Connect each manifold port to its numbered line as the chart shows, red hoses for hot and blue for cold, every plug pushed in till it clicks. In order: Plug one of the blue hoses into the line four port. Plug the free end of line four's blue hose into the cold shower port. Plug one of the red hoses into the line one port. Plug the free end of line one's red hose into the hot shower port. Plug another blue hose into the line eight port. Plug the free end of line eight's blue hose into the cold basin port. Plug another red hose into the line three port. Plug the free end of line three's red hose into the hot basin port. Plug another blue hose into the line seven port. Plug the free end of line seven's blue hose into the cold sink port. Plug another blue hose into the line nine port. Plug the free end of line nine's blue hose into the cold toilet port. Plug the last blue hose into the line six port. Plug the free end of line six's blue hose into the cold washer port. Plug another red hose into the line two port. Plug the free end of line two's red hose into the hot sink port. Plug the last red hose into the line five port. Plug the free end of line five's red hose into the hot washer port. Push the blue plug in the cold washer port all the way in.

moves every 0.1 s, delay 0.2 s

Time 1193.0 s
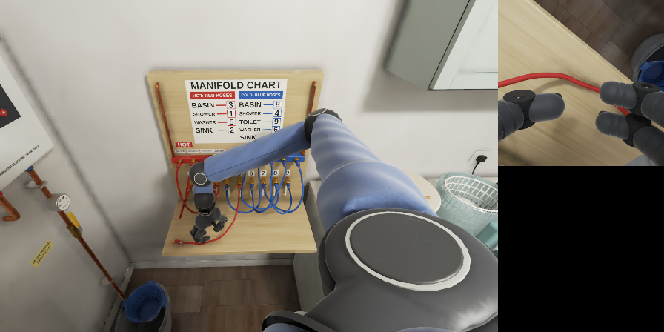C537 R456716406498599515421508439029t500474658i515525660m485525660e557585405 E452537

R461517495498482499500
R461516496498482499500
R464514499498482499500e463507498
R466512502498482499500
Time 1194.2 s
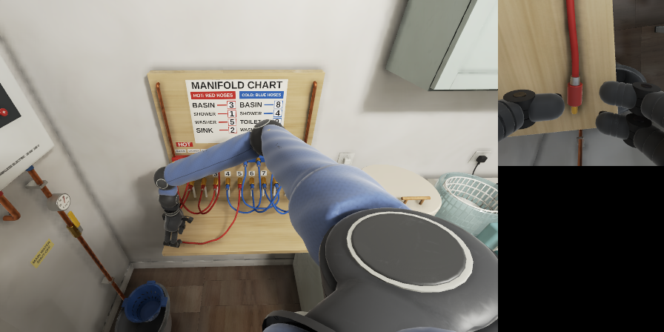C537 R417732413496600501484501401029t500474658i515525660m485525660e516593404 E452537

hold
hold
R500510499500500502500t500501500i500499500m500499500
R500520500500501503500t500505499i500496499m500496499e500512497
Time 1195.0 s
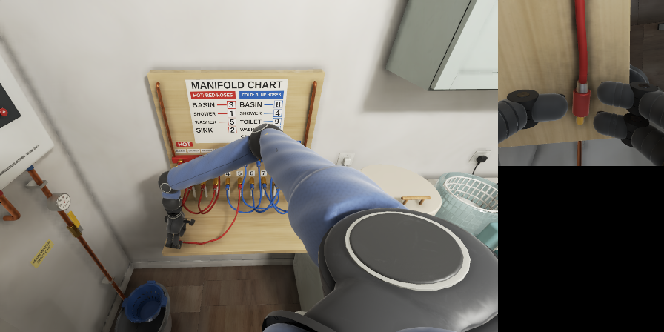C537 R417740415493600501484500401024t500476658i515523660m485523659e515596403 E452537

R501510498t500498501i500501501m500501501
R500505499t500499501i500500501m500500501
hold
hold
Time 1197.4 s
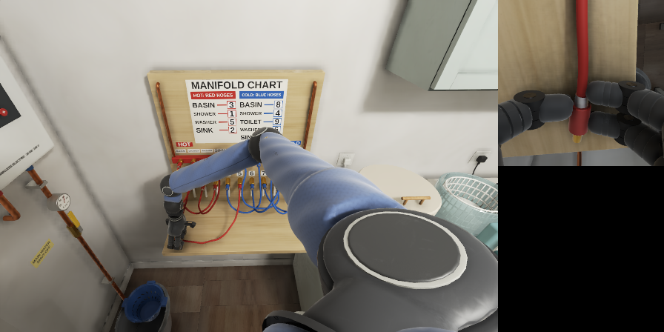C537 R417742415493600501484500401010t500482658i515513659m485516660e515599402 E452537

R520475474501514498500e517491504
R523470475501517498500e519488505
R526465480500518498500
R528462486499518498500
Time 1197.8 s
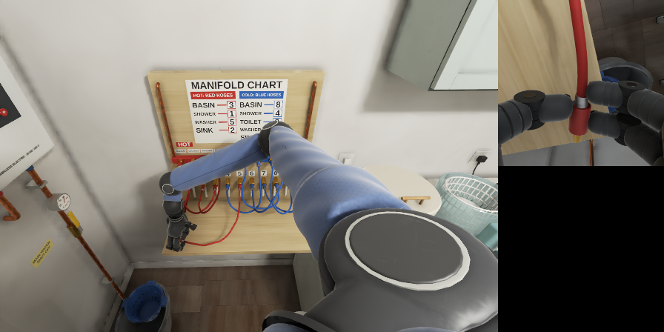C537 R423732406494600505467503405010t500482658i515513659m485516660e523595405 E452537

R528460492499518498500
R528459497498518498500
R527457503498518498500e526478504
R524455509498518499500
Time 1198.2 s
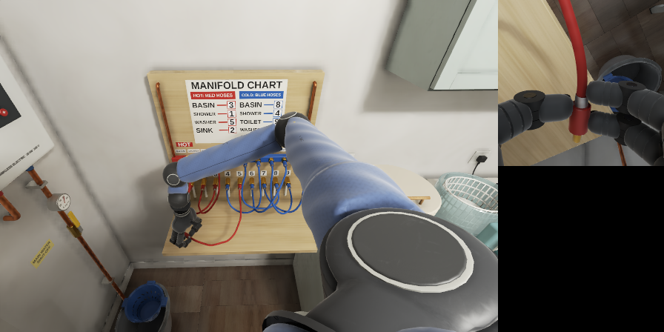C537 R435715401497600506443503418010t500482658i515513659m485516660e535588407 E452537

R521456513498518499500
R519456516498518499500
R514456520497518499500
R511457524497518499500
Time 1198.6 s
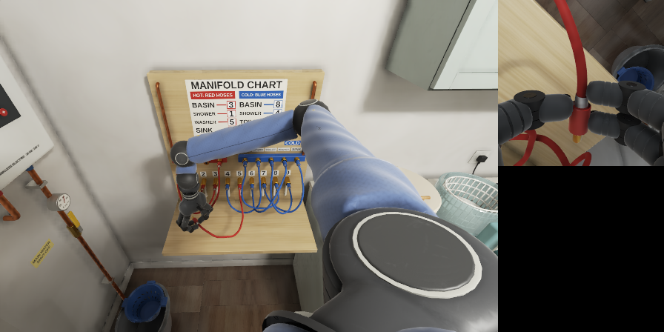C537 R446696406499600504423502437010t500482658i515513659m485516660e548578408 E452537

R507458528498518499500e506482501
R504460530498518499500e501482501
R500461533498518499500
R498463535498518499500e492482502
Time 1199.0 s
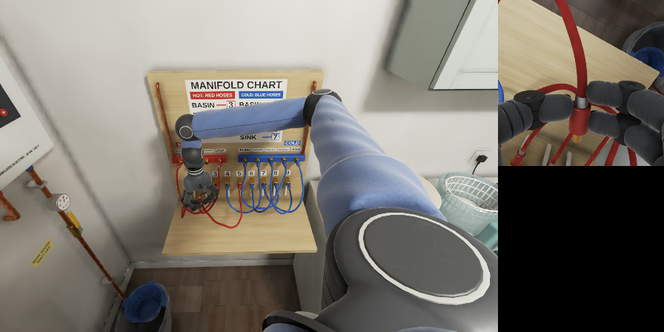C537 R450678418500600501408500460010t500482658i515513659m485516660e555571408 E452537

R496469538499517499500e486471503
R495475541499515500500e482466503
R495490544500510500500e478469502
R497505545500506500500e473475502
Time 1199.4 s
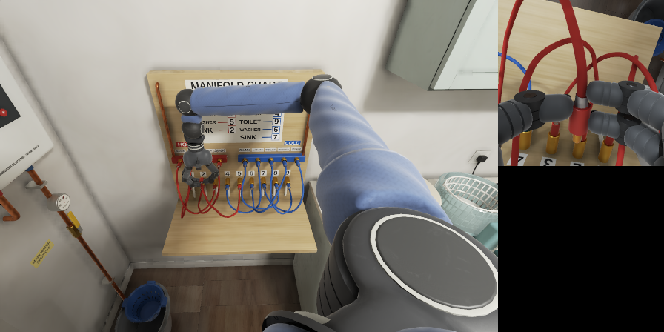C537 R449664435500600498401500486010t500482658i515513659m485516660e553561408 E452537

R498512541e472482501
R499512533e476492501
R500510523502500500500e483501501
R501507513
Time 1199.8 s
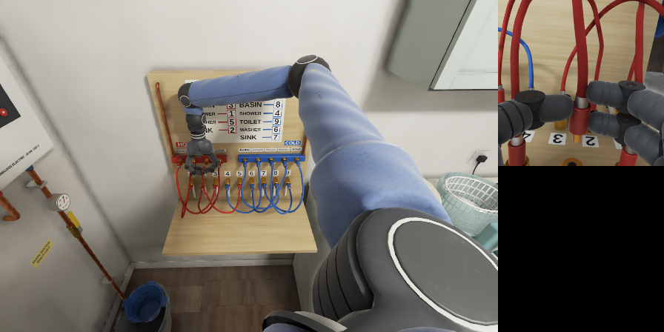C537 R448667454500600496400500494010t500482658i515513659m485516660e543548409 E452537

R501503505
hold
hold
hold
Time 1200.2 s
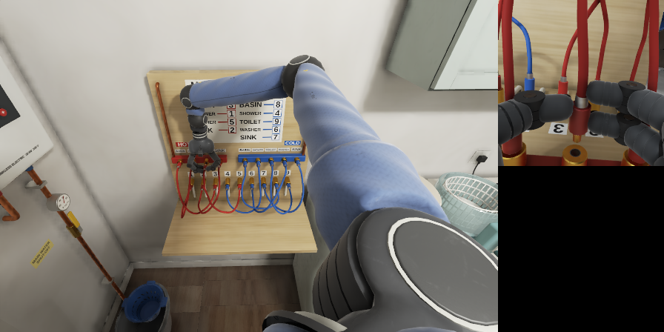C537 R448670460500600497400500494010t500482658i515513659m485516660e538548409 E452537

R500499501502500500500
R501499504503500500500
R501498505
R500498506501500500500
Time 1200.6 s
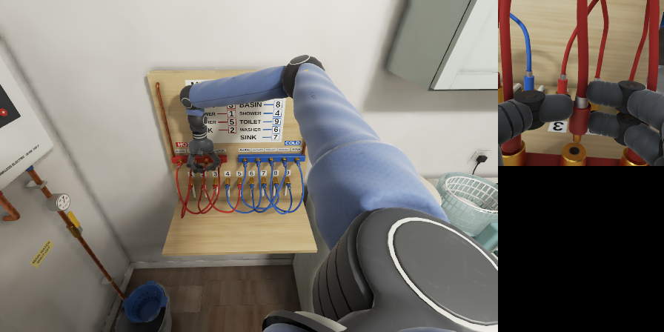C537 R448670461500600499400500494010t500482658i515513659m485516660e538548409 E452537

R500498505
R500498503
hold
hold
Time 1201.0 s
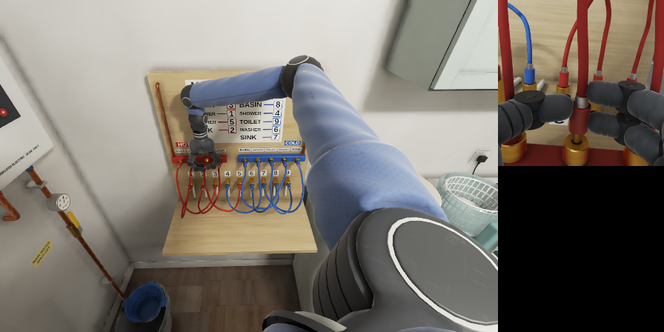C537 R449670464500600500400500494010t500482658i515513659m485516660e538549409 E452537

hold
R500497500
R500498502
R500498503
R500498504
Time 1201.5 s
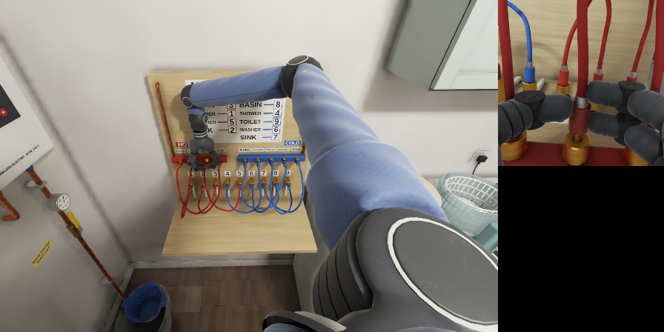C537 R448670465500600500400500494010t500482658i515513659m485516660e537549409 E452537

R500498505
R500497507
R500497508t500514493i500489495m500488494
R500498508
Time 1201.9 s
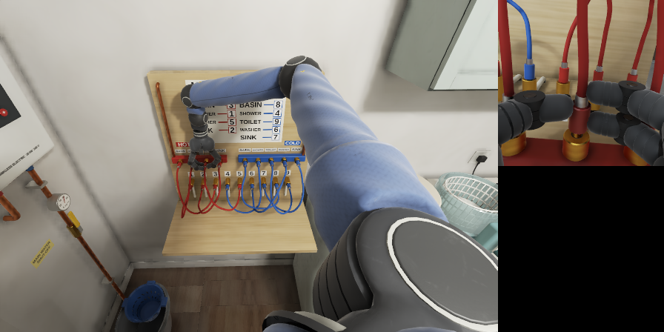C537 R448670466500600500400500494010t500482658i515513659m485516660e536549410 E452537

R500498509
R500498508
R500498507
R500498505
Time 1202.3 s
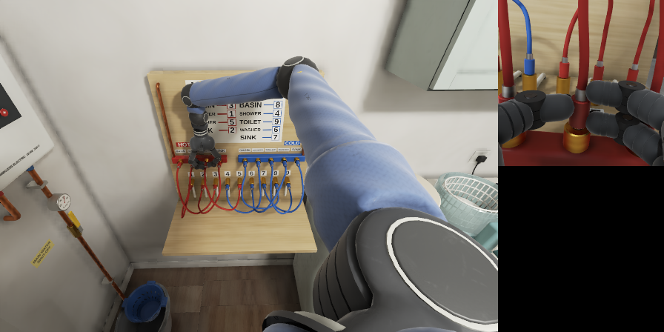C537 R448670469500600501400500494009t500482658i515513660m485515660e534549410 E452537

hold
hold
R500498501t500512493i500491495m500490495
R500498499t500504497i500499498m500498498
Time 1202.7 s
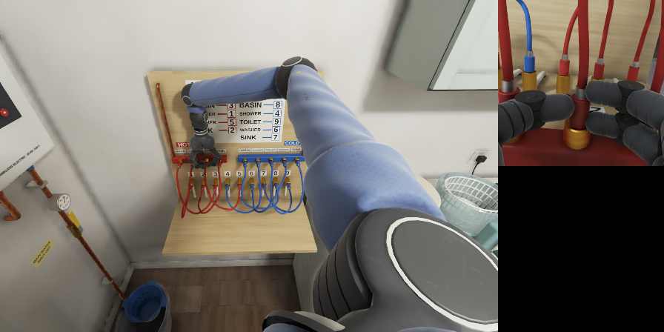C537 R448670470500600500400500494009t500483658i515513660m485515660e534549411 E452537

R500498498t500495500i500509500m500507500
Rt500491501i500512501m500510501
R500498497t500490501i500512501m500510501
R501497495t500494501i500506501
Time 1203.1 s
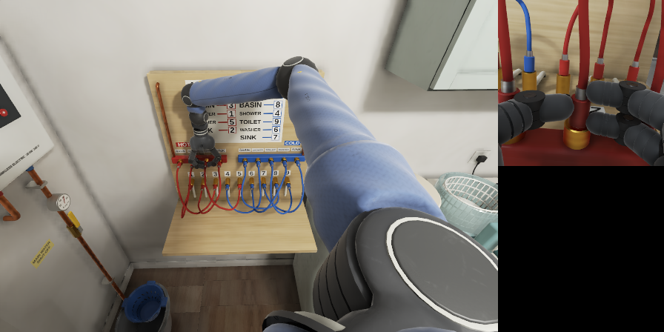C537 R448670469500600501400500494012t500481658i515515659m485517659e534549410 E452537

R501492491t500498500i500502500
R501486486
R503481482500500501500m500499500
R505478477t500501500m500499500
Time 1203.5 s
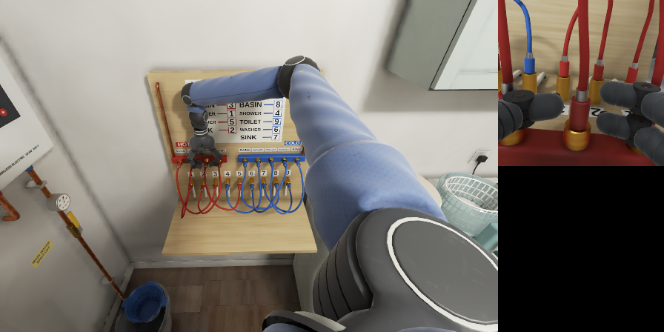C537 R448669468500600501400500494030t500473659i515525660m485526660e536549409 E452537

R510476467501500503500e534491497
R514475457502501506500e548493495
R520478451502501507500e557499492
R522482450501501507500
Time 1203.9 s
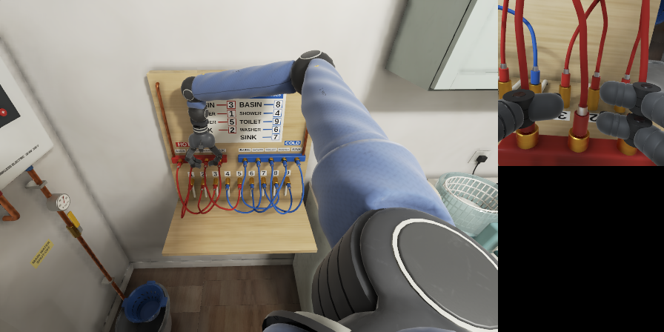C537 R451660458497600502400498494030t500473659i515525660m485525660e548544408 E452537

R523487450501501507500
R523491450501501507500
R523494449501501506500e551510485
R524496449501501506500e550509482
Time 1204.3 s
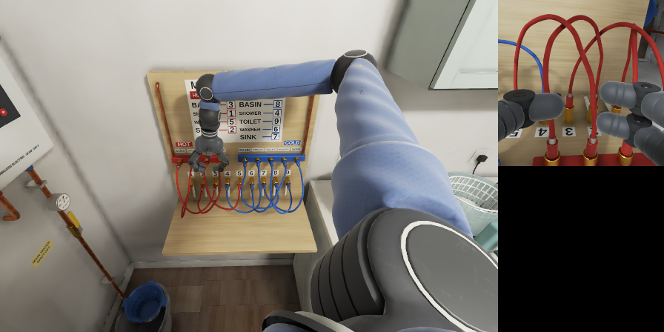C537 R459652437487599507401487496029t500474659i515525660m485525660e573545404 E452537

R525497449501501506500
R526499449501501505500
R525501450501501505500
R525503450500500504500
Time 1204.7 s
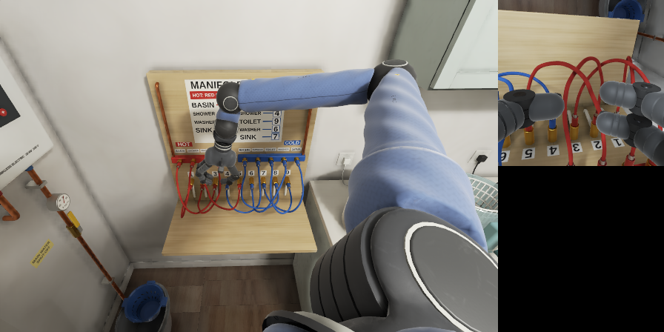C537 R469650415478597511403478497029t500474659i515525660m485525660e595549396 E452537

R526504450500500503500
R525505451500501503500
R522507456
R519506462500500501500
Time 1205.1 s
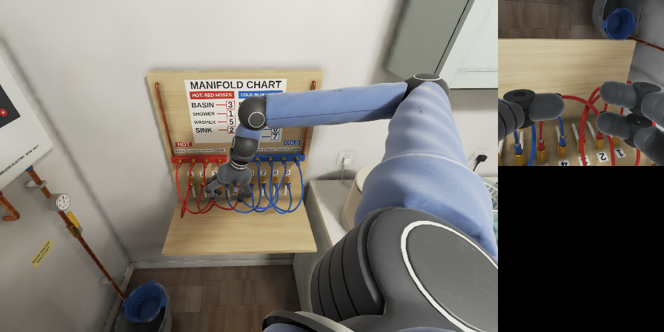C537 R480651394471595513404471497029t500474659i515525660m485525660e611556387 E452537

R514505471
R509503480
R504501490
hold
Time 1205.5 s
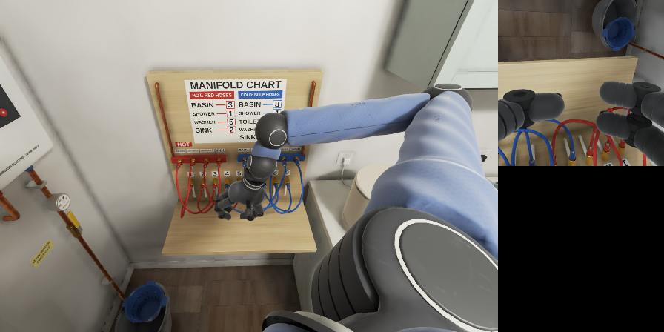C537 R488654378469594514405469498029t500474659i515525660m485525660e619559381 E452537

R500499498
hold
R502498500
R508498508500500499500
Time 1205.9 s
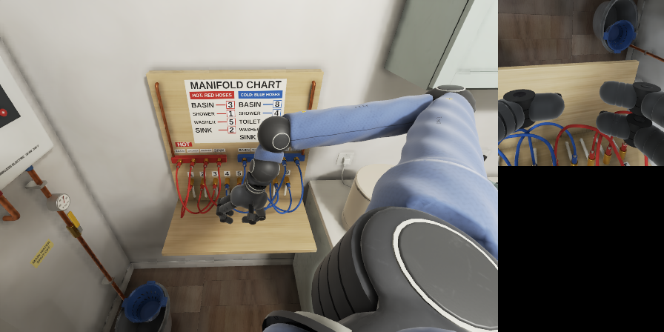C537 R489655375469594514405469498029t500474659i515525660m485525660e620559380 E452537

R515499518499500497500
R523500528499500496500
R529500535499500495500
R532499538499500495500
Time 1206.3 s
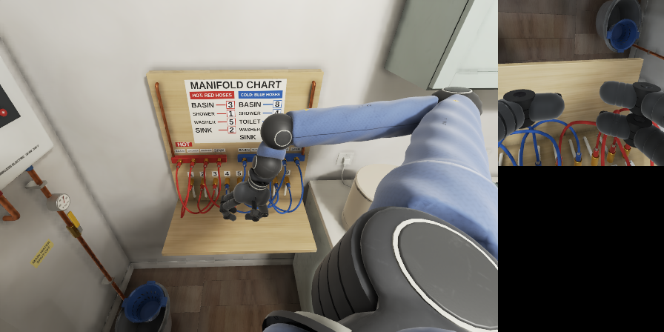C537 R493655380471595513404471498029t500474659i515525660m485525660e624560377 E452537

R532499539500500494500e514507486
R531499539500500494500e510507489
R530499539500500494500e507504493
R531499539500500494500e505501495
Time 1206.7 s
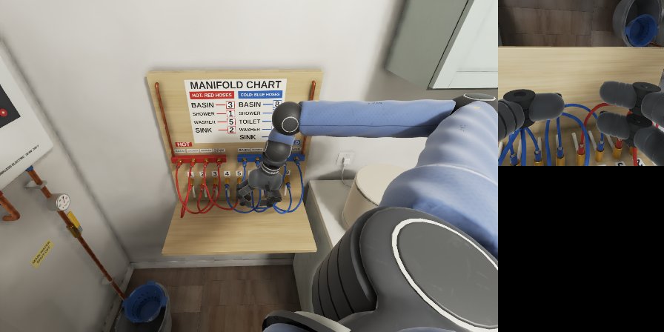C537 R507655397478597511402478498029t500474659i515525660m485525660e631562370 E452537

R532500538500500493500e502501498
R531499538500500493500
R531499539500500494500
R531499539500500494500
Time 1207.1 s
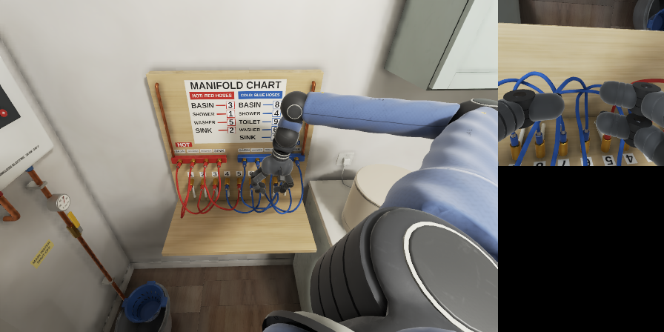C537 R521656414486599509401486498029t500474659i515525660m485525660e633564368 E452537

R531500539500500494500
R528501541500500494500
R523504543500500494500
R515509545
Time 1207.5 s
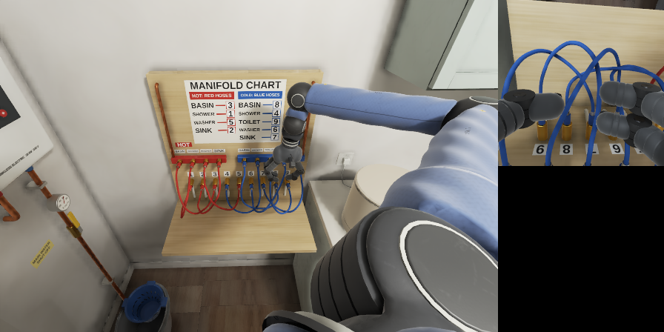C537 R536657432494600507400494498029t500474659i515525660m485525660e632562369 E452537

R507513545502500497500
R502514541
R499513535
R498509526
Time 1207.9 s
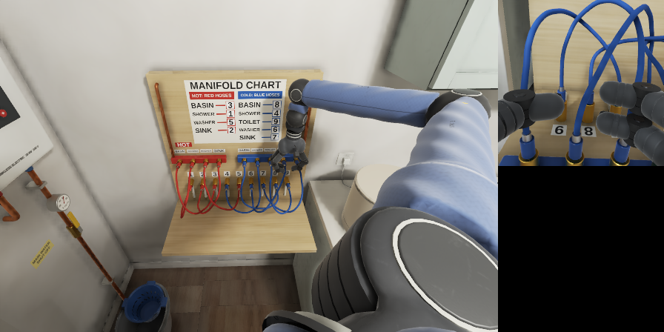C537 R543661452499600506400499497029t500474659i515525660m485525660e624560376 E452537

R499506517
R499502508
hold
hold
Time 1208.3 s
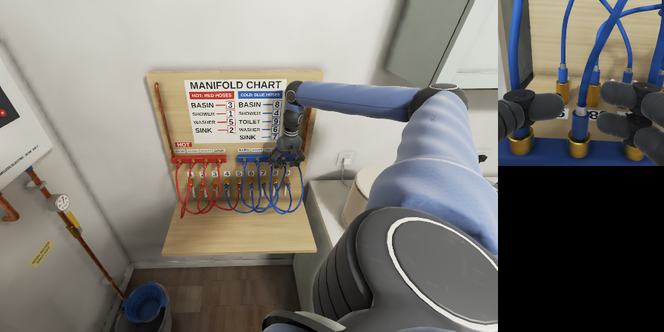C537 R544667465500600506400500497029t500474659i515525660m485525660e617559381 E452537

hold
R499501502500501500500t500502500i500497500m500497500
R499503505t500502499i500497499m500498500
R499503505t500502500i500498500m500498500
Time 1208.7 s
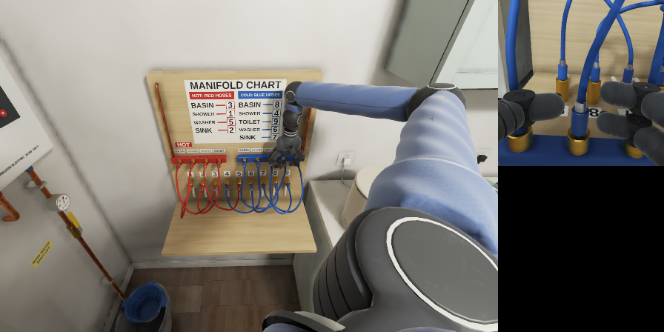C537 R544667466500600507400500497029t500474659i515525660m485525660e617559382 E452537

R500502503t500503499i500497499m500498499
R500501502t500501500i500499500m500499500
Rt500502499i500498499m500498499
R500498499t500499500i500501500m500500501
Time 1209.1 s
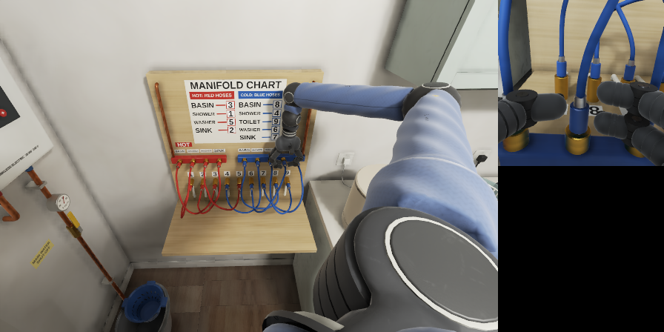C537 R543669468500600507400500498024t500476658i515523660m485523660e615559383 E452537

Rt500503501i500496501m500497501
Rt500504501i500496501m500496501
Ri500495500m500495500
Rt500504500i500495500m500495500
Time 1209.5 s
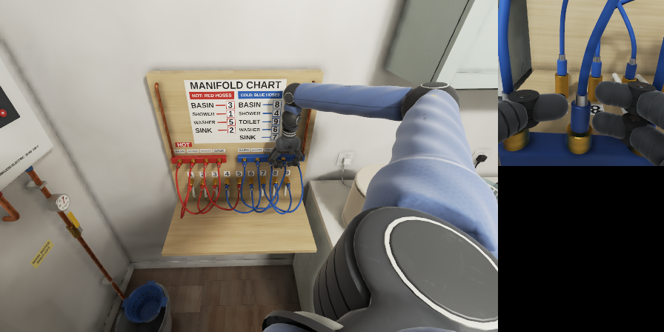C537 R543669469500600507400500498020t500478659i515520660m485521660e614559384 E452537

Rt500503500i500495500m500495500
Rt500498500i500495500m500500499
Ri500495499m500500499
Ri500495500
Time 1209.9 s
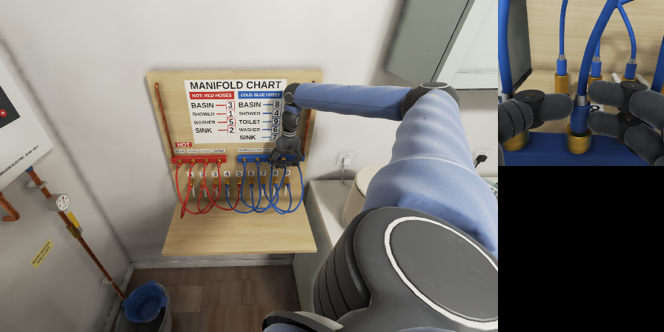C537 R543669469500600507400500498012t500482659i515514660m485517661e614559384 E452537

Ri500495500
Ri500498500
Rt500505498i500498498m500497499
hold
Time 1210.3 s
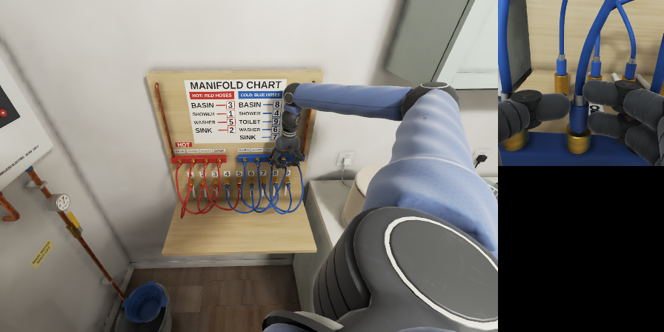C537 R543669469500600507400500498012t500479659i515510661m485517660e614559384 E452537

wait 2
Rt500503499
R499498501
R499498503i500497499
R499498505
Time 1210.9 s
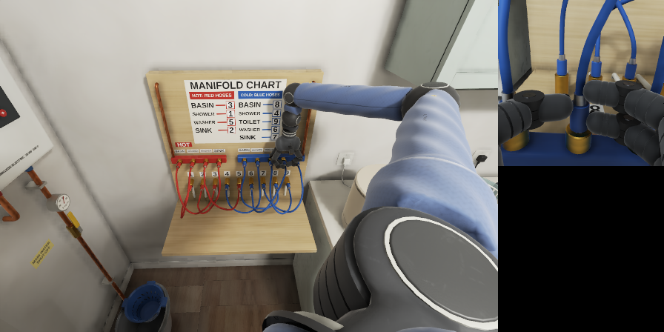C537 R543669469500600507400500498010t500481658i515511660m485516660e614559384 E452537

R500499505t500504498i500496498m500497499
R500499506i500495498e493496505
R500499506t500505498
R500499508i500494497m500496499
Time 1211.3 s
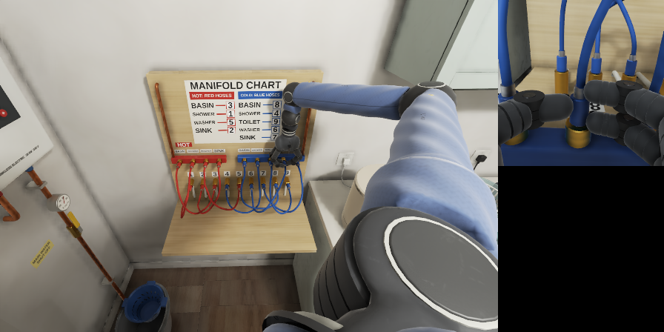C537 R543669471500600507400500498010t500481658i515512661m485516660e613559385 E452537

Rt500506498
R500499500500500500500
Rt500507497i500493497m500495498
R500500500500501500500
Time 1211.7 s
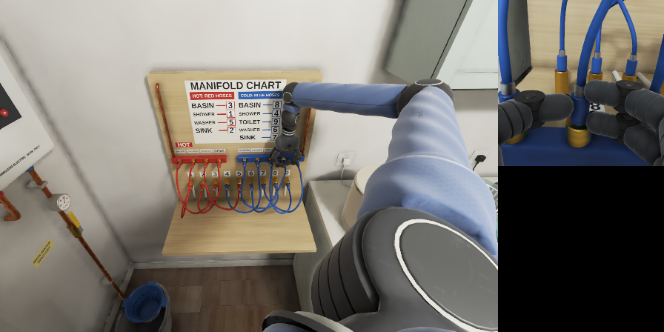C537 R543669473500600507400500497010t500482658i515512661m485516660e612558387 E452537

R500499500t500508496i500492496m500494498
hold
hold
R500498498500500500500t500509495i500491495m500493497
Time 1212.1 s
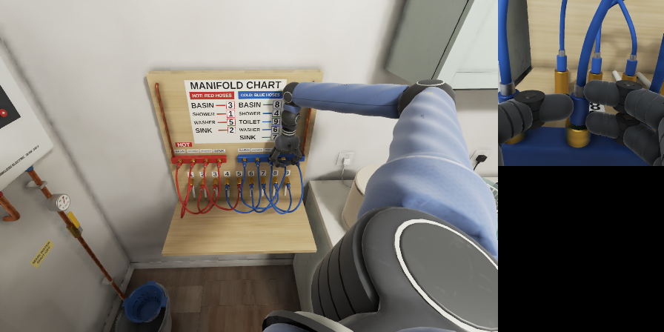C537 R543669472500600507400500498009t500482659i515512661m485516660e612558386 E452537

hold
Rt500511494i500490494m500492496
hold
R500497498
Rt500512494i500489494m500491496
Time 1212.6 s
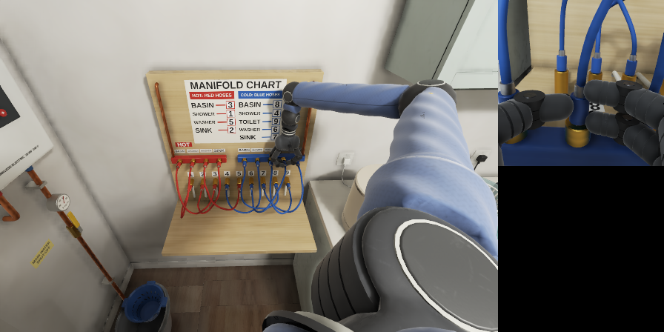C537 R543669471500600507400500497009t500482659i515512661m485515660e613558385 E452537

hold
Rt500513493i500488494m500490495
Rt500514492i500487493
Rt500511493i500490494m500491495
Rt500504497i500499497m500498498
Rt500496499i500508499m500505500
Rt500494500i500511499m500507500
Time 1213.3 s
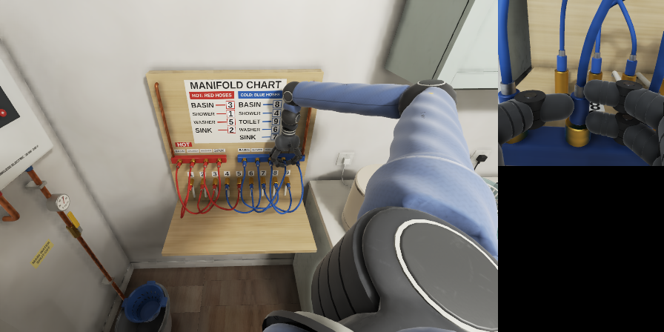C537 R543669471500600507400500498009t500482659i515512661m485515660e613558385 E452537

R500498498t500493500i500511500m500508500
Rt500496500i500505500m500504500
Rt500499500
hold
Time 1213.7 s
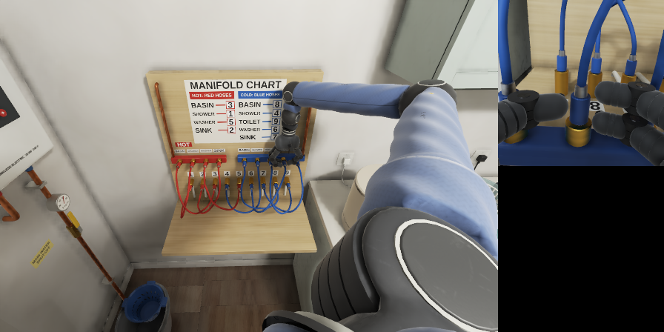C537 R543669471500600507400500498024t500476658i515522660m485522660e613558385 E452537

R500499497
R500501494501501501500
R501501493
R501499493
R500499494
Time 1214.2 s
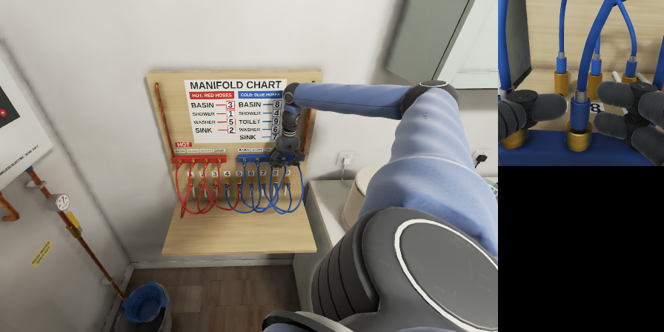C537 R544670470500600507400500499024t500476658i515523660m485523660e614558384 E452537

R500499495
hold
R500498497
Rt500505500i500495500m500495500
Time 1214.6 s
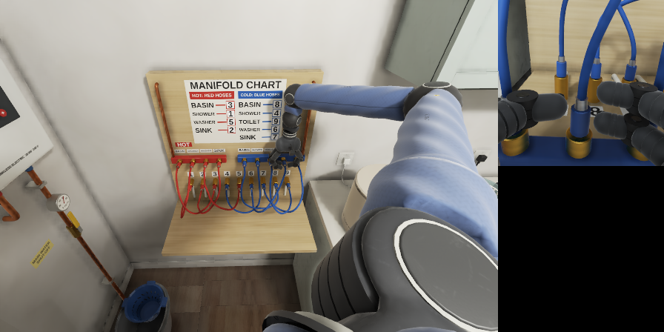C537 R544670468500600507400500498024t500476658i515523660m485523660e615558383 E452537

hold
Rt500505500i500495500m500495500
Rt500503500i500495500m500495500
Rt500503500i500495500m500499500
Rt500503500i500495500m500501500
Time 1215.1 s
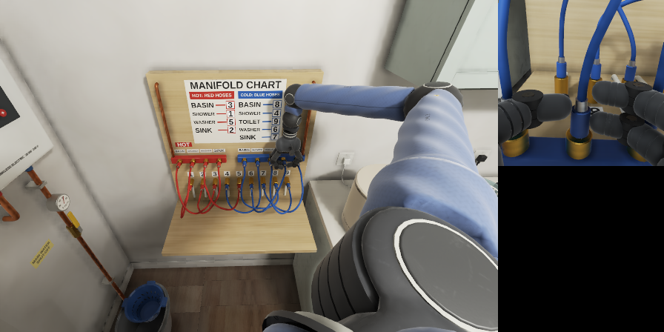C537 R544670468499600507400500498015t500481658i515518660m485519660e615558383 E452537

Rt500498500i500495500
Ri500495500
Ri500495500
Ri500494500
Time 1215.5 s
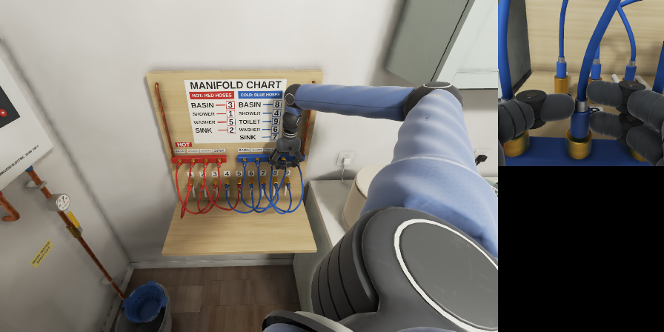C537 R544670468499600507400500498011t500483659i515513660m485519660e615558383 E452537

Ri500494499
Ri500494499
Rt500505498i500496497m500497498
Rt500510495i500493495m500492496
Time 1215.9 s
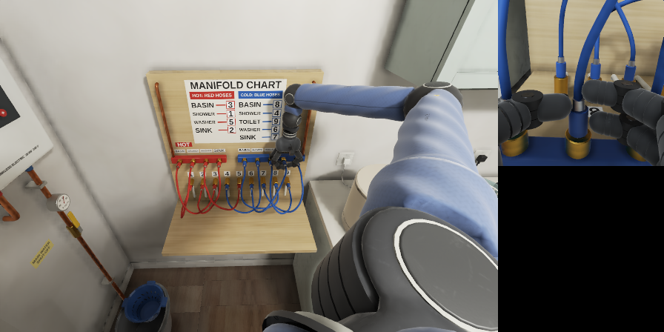C537 R544670468500600507400500499012t500480659i515510661m485519660e615558383 E452537

Rt500515492i500489492m500488494
Rt500514492i500488493m500490496
R500498498500500500500t500514492i500488493
R500498499i500488493m500489496
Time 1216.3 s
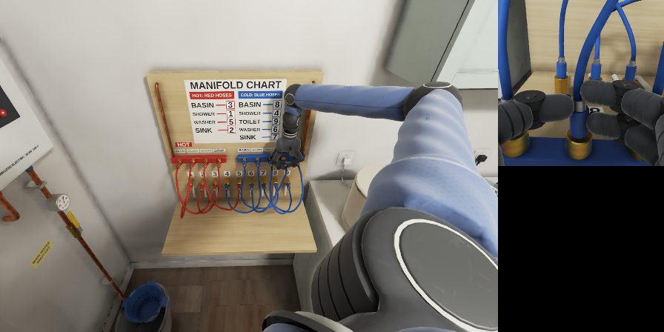C537 R544670468500600507400500499007t500483658i515509660m485516659e615558383 E452537

R500498501t500514492
R500499503i500487493
R499499506t500515492
R499499508m500488495
